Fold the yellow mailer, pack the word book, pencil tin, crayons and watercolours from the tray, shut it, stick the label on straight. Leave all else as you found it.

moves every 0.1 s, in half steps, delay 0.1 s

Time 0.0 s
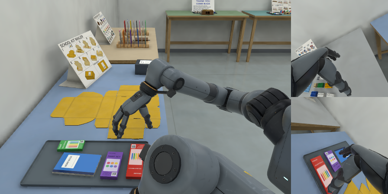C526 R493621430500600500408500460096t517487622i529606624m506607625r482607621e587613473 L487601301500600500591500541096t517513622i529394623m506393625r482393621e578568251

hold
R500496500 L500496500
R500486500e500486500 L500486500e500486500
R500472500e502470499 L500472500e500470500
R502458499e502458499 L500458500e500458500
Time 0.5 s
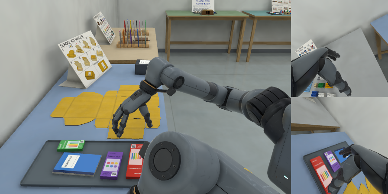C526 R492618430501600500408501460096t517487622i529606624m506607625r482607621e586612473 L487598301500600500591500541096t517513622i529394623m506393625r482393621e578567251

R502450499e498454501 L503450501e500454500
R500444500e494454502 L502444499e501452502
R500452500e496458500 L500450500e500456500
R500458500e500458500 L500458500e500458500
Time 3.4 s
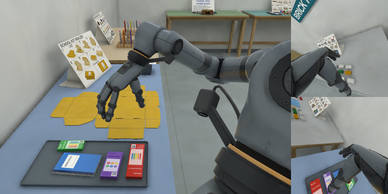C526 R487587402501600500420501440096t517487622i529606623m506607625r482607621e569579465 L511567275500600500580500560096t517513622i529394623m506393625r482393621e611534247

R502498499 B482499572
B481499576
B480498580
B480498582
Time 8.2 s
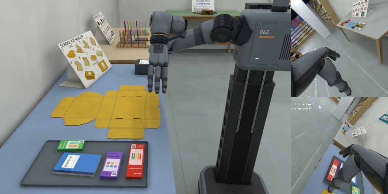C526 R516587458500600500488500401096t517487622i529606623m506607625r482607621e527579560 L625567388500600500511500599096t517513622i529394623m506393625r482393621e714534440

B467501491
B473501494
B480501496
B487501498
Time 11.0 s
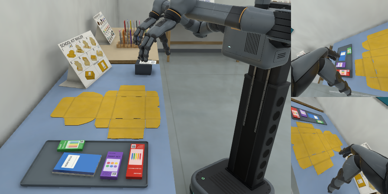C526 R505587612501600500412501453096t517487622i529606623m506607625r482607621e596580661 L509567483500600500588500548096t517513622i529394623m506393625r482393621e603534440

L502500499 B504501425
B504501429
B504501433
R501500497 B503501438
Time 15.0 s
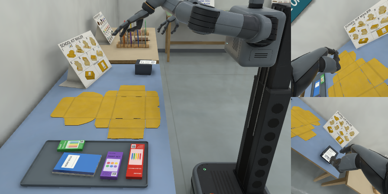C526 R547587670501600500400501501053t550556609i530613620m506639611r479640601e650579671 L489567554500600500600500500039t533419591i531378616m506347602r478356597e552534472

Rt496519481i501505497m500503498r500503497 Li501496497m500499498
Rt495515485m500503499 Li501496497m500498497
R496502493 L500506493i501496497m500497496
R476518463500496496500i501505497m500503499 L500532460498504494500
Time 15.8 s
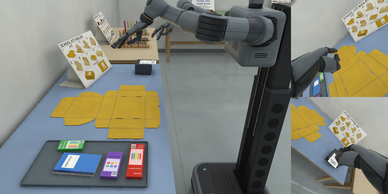C526 R537594655507600501400507495034t545582585i530615619m506649605r478644597e643574675 L490580538507600498599492493045t533419593i532370610m506344598r478356597e556540460

R444540415499490491500m500503497 L500576407497510488500i500496496m500502502
R449538423500492493500i501505497 L502570418497510488500m500503503
R454532432501494494500 L501560426498508489500
R456528438500494496500i501505497e422470497 L499558427499508491500i501496496
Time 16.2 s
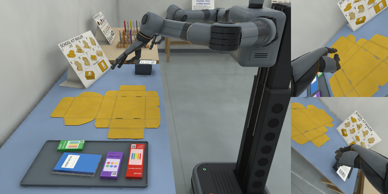C526 R526602637514599504402515489036t545582585i530618618m506652602r478644597e625560680 L490596519516599496597483485044t533419593i532369609m506347600r478356597e565544448

R454528439500494496500i501505497e424534492 L497558428499508491500
R454530435500494496500e417570482 L498558430498508489500
R449534428498492494500i501505497 L497562424498508489500i501496496
R444540419499490491500i501505497 L496574412499510487500
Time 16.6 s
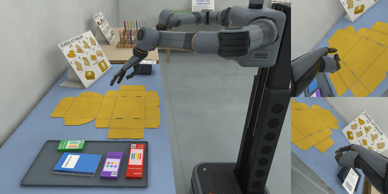C526 R516609623519598505403520484039t545582585i531622615m506652602r478644597e607563678 L490609503523597494595476479044t533419593i532369609m506347601r478356597e571548442

R440540413502490492500i501504497 L496578408499512487500
R438540409502490492500i501504497 L495580403497510488500i501496496e507514493
R439540411502490492500i501504497 L497558428497508492500
R439542411500490493500i501505497 L500522469
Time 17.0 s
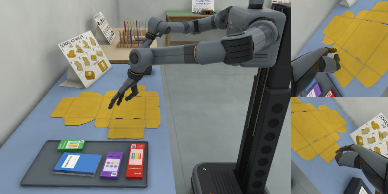C526 R503618604526596508407528477040t545582585i531626613m506652602r478644597e585576666 L489626483532594490590466473044t533419593i532368608m506347601r478356597e574552440

R438540414500492493500i501504497 L501502497500500500500i501496496
R439540415500492493500i500504497
R455530436500492496500i500504496
R479514471i500504496 Li501496496
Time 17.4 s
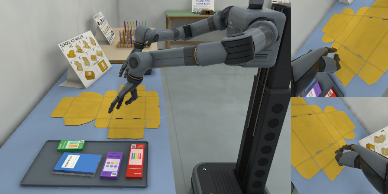C526 R490626585533594511411534471043t545582585i532631609m506652602r478644597e567581647 L489627481532594490590466472045t533419593i532367607m506347601r478356597e574552440

Ri500504496
hold
Li500496496
Ri501504496
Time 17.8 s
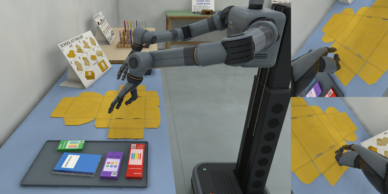C526 R489627584532594511411534470044t545582585i532632608m506652602r478644597e565582644 L489627481532594490590466472046t533419593i532366606m506347601r478356597e574552440

R495506503 L496506493i500496496
R483528518 L481530481i500496496
R472550534i501504496 L467550474i500496496
R468558539 L464558473i500496496
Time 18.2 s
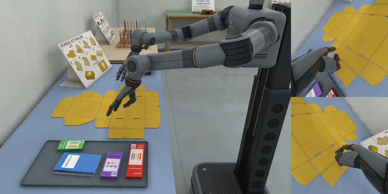C526 R487631586532594511411534470044t545582585i532633607m506652602r478644597e565582644 L487631478532594490590466472047t533419593i533362602m506347601r478356597e573554441

R471554533500502500500 L468554475i500496496
R482544521i500504496e499502491 L479544482i500497496
R491534513 L491536489i500497495
R497528507i500504496 L500530496i500499498
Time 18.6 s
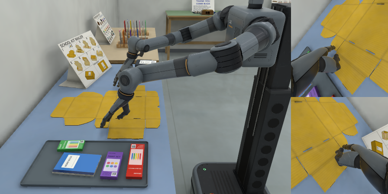C526 R481642592533594510411535471045t545582585i532635605m506652602r478644597e565584641 L480642474533594490590466472049t533419593i533358597m506347601r478356597e568560445

R501530502i500504496 L502530499t500500501
R500530500 L500528500
R500526500i500504496 L500526500i500500501
R500514500i500504496 L502516499m500501502
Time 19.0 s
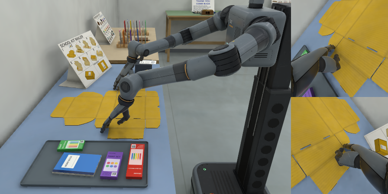C526 R481648593533594510411534470047t545582585i533638602m506653601r478644597e565586640 L480648474532594490590467472050t533419594i533357596m506347600r478356597e567564447

Ri500504496 Lm500504505
Ri500504496m500499503 L500510500i500499499m500504505
R497506499i500503496m500497505 Li500498498m500504505
Ri500503496m500496505 Lm500504505
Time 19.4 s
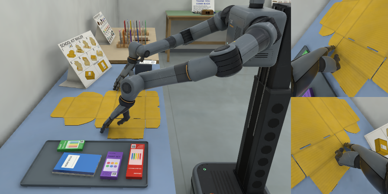C526 R481649593531594510410533471049t545582585i533643597m506653601r478644597e566587640 L480648474530595490591469472051t533419594i533356596m506347601r478356597e568564447

R500510500i500503496m500496505 Lt500500499i500499498m500504505
R498514501m500504495
Rm500504495 Li500498497m500505506
Ri500502497m500504495 Li500497495
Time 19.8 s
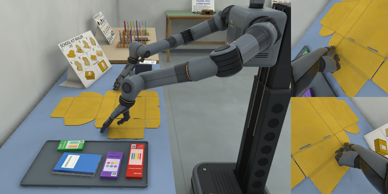C526 R481649593530595510410532471051t545582585i533644595m506655600r478644597e566587640 L480648474529595490591469472050t533418593i533357597m506347601r478356597e568564447

Rm500503495 Lm500504504
R497506499m500503495 Lm500501500
R499504498m500503495 L503512501t500500501m500498497
R505504492i500503496m500503495 L508510505m500500499
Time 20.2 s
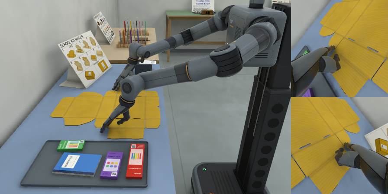C526 R481650593531595510410532471052t545582585i533644596m506658595r478644597e566587640 L480648474529595490591469472050t533419593i533356596m506347600r478356597e568564447

R509504487m500503495 L509508511m500501501
R512504485i500503496m500503496 L511508514m500504505
R519502488i500503495m500502497 L518506517498502494500
R529502501i500500499m500499503 L532506517m500503505
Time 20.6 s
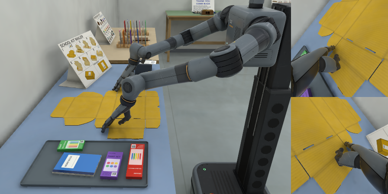C526 R483650590531594510410533471056t545582585i534647592m506661590r478644597e567588640 L482649476530595490591469472052t533419594i533356596m506344597r478356597e568564446

R539502513501498497500i500499501m500493510 L546506523
R547502518i500501499m500492511r500499502 L552506526t500500499i500497495m500506508
R550504518i500503495m500492511r500500501 L552504526m500508509
R548504519m500491511 L551506524m500505506
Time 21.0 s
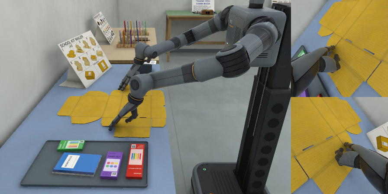C526 R492650593531595510410532471053t545582585i534645593m506658595r478644597e572589646 L490649480530595490591468473052t533418593i533356595m506344598r478356597e572563442

R546506520i500501499m500491511r500501499 L550508523
R546508520m500491510r500502497 L553508523i500498497m500506507e513486487
R548508519i500500499m500491510e529492531 L553506523e514488489
R551508520i500499502m500491510r500502497 L551506524m500507508
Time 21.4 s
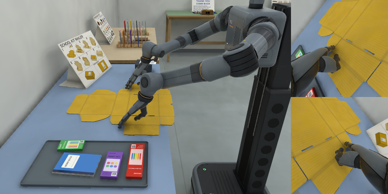C526 R501649597529595510410531471052t545582585i534647592m506655599r478645597e580589654 L500649484530595489591469473052t533418593i534356595m506345598r478356597e577560438

R549510521i500497504m500491510r500504495 L550508523t500500501m500507508
R549510521502498492500i500497504m500492508r500504495 L550508523
R549510521m500493507 L553508523502502492500
R549510521m500495505r500500499 L553508523m500506506
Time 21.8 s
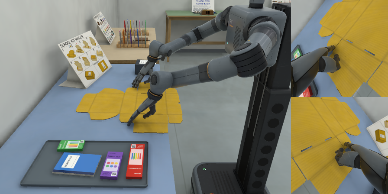C526 R511649602529595510409531471049t545582585i533643596m506653602r478647593e588587661 L510649488530595490591469473051t533419594i534356595m506346600r478356597e582559435

R545512519m500494506r500499501 L547508522m500505506
R529510512r500498503 L530508514
Rr500497503 L513506506m500506507
Rm500492509 Lm500504504
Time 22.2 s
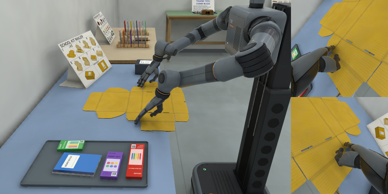C526 R518649605529595510409531471050t545582585i533643597m506654600r478646595e594585666 L517649491530595490591469473052t533419594i534356595m506345600r478356597e585559433

Rr500499501 L504508502t500500499m500503503
Lm500503503
Rm500492508 Lm500506506
Rm500493507 Lm500508509
Rm500494506 L505506504
R503512501502496492500 L512506504498500494500m500507508
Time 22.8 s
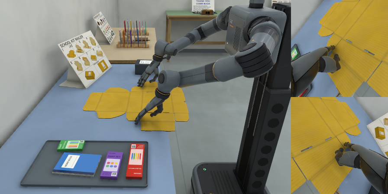C526 R518649605529595510409531471049t545582585i533643597m506653601r478644597e595585666 L517649491530595490591468473051t533418593i534356595m506345599r478356597e585558433

R506512501 L518508503m500507508
R506510501501496490500m500493507 L520508502498500494500
R504510500501496490500m500492509 L517508501501500494500t500500501m500506507
R503510498502496492500m500492509 Lm500507508
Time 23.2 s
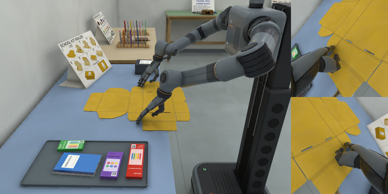C526 R518649605529595510410531469050t545582585i533643597m506654600r478644597e595585666 L519649492530595490591468474051t533418593i534356595m506346600r478356597e586558432

Lm500508509
Rm500491509 Lm500509509
Rm500492509 Lm500509510
R505500497 L503498501m500509510
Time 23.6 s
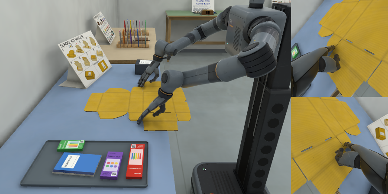C526 R518649605529595510410531469050t545582585i533643597m506654601r478644597e595585666 L520649492530595491591469474051t533419594i534356595m506346600r478356597e587558432

R505478492m500492508 L499478498498504494500m500509510
R505464478501498494500m500496504 L489466490502510499500m500506506
R514466458500500500500m500502497 L477470479509518506500m500499498
R527480438498504504500m500505494 L467488467513528513500m500494494
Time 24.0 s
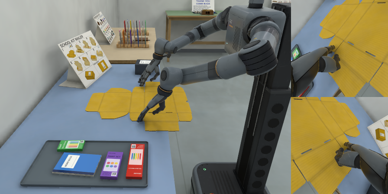C526 R519645603531595511411532469046t545582585i533643596m506647608r478644597e593584666 L519645491530595491590469471047t533419594i534356595m506354609r478356597e588555431

R540496418497506507500m500504496 L453506456520538520500m500494494
R543506411498506508500m500503497 L447518453522542524500t500500499m500496496
R540508418498504508500 L446520456519540523500
R539508423498504508500 L445518462517538523500
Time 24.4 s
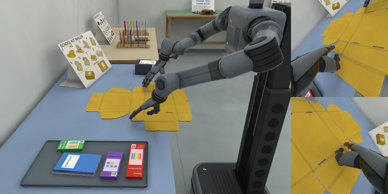C526 R526643587526596508408527472049t545582585i533643596m506653602r478644597e592590662 L509645483515599498582486445050t533419593i534355595m506348603r478356597e590553430

R537508424498504508500e489534467 L442516468517536523500m500500499e486550511
R539508423497504507500 L441518471518538521500m500499499e487582517
R538506421497504507500 L441518471519538523500m500500499
R537508424498504508500 L438516473519538523500t500500501
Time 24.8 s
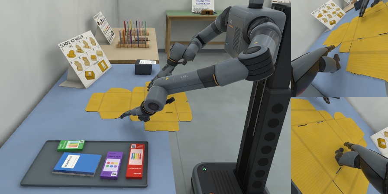C526 R534644570520598506406521475049t545582585i533643596m506653601r478644597e590598655 L496648476500600509564507423051t533418593i534355594m506347601r478356597e587564433

R533510429498504508500 L440514476518536521500
R529516441497504507500 L462512489511524514500
R522522456497504507500 L488506496503508505500i500499498
R517532475499502506500
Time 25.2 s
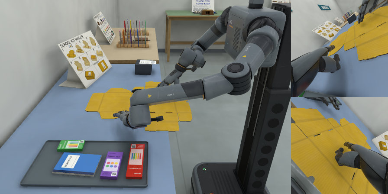C526 R541646555514599504404515478049t545582585i533643596m506653601r478644597e589606644 L484651473490597524541526412051t533419594i534355594m506347601r478356597e577578443

R510536489498500504500
R503540498e509502504
R499538503499500503500 L498502501i500497496
R499528503m500498503 L498502501
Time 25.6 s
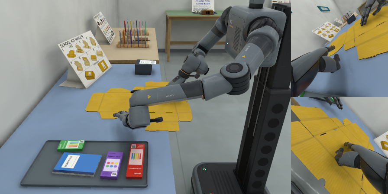C526 R543654551511599502403511479050t545582585i533643596m506654600r478644597e591609642 L484651472489596524540526412050t533419594i533357596m506347601r478356597e577578444

R499520503501500497500m500494508
Rm500491511r500499501 Li500499498
Ri500499500r500498502
Rm500492509 Lt500500499
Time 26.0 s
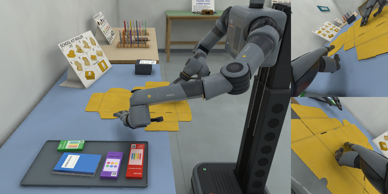C526 R543655551506600501403506479051t545582585i533643596m506656597r478645596e592609643 L485651472489597524540526412051t533419594i534355594m506347601r478356597e577578444

hold
Li500497496
Ri500500501m500491510 L496502500
Rr500500499
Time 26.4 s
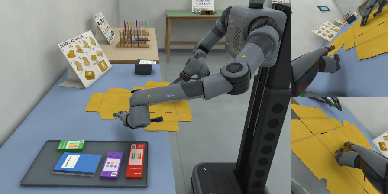C526 R543655551505600501402505479050t545582585i533642596m506656598r478644597e592609643 L484651472489597524540526412050t533418593i533356596m506347601r478356597e577578444

Rr500501499 Li500499498
L497502499t500500501
hold
R500520504501500494500 Li500497497
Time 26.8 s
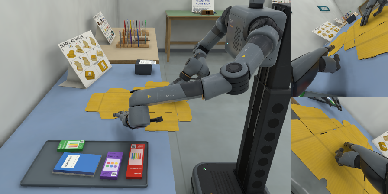C526 R543655551505600501402505479050t545582585i533643597m506655598r478645596e592609643 L484651472489597524540526412050t533419593i533356596m506347601r478356597e577578444

R500532504498500508500
R503542505496500519500i500500499m500491510 Li500499498
R502544506495500522500 Li500502503
R500544504495500522500r500499501
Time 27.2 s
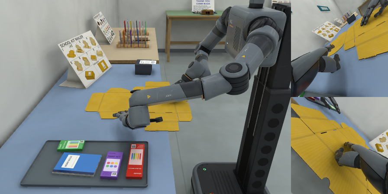C526 R542659551493600499403493479050t545582585i533643596m506655599r478645596e596610644 L484651472489597524540526412051t533419594i534355593m506347601r478356597e577578444

R498546504496500524500i500500501m500491510e522506505 Li500502503
R496550505494500525500t501498502i500499501r500498502e517508501 Lt500500499i500500499
R493554504496500524500t502496505r500497504e517510496
R490556504497500521500t504493509i500499501m500491510r501495506e514512489 Li500497496
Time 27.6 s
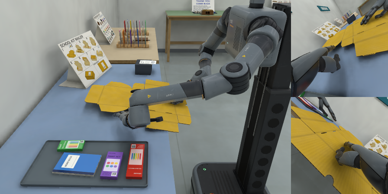C526 R541663550468594492408467480049t543584581i533643596m506656598r478646595e602611646 L484651472489597524540526412050t533419593i533357596m506347601r478356597e577578444

R489558505497502521500t505490512i500497505r501493508e508512483
R490556504500500514500t505489512m500491511r501491510 L494508509500502500500
R493550507 L490514525500504500500i500499498
R495544508504500488500t502499502i500503497m500495506r501495506 L486518542500504500500t500500501
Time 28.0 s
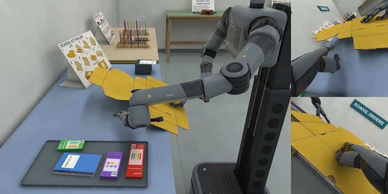C526 R539667549445583487419444482051t543583583i533643596m506657596r478648592e604613643 L484651473489597524540526412051t533418593i534355594m506347601r478356597e576578445

Rt503499501i500503495m500497504r501492509 L485516547499504498500
Rt504499502m500496506 L484514550502504499500i500497497
Rt506495505i500503495m500492511r501492510 L486508552502504499500
Rt507492509 L486506556500504500500i500498498
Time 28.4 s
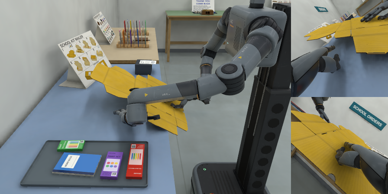C526 R539668549444582487420443482052t543585581i534646593m506661591r477651588e604613643 L483654483490596524537526411050t533419594i533356596m506347601r478356597e574581448

Rt506489512i500503495 L486506561501504502500i500502503
R493532504 L487506558i500502503
Rt500498503i500501500m500497504r501494509 L487504558502502499500i500500499
R495526508507502477500t498499502r501493509 L487504546502502499500t500500499
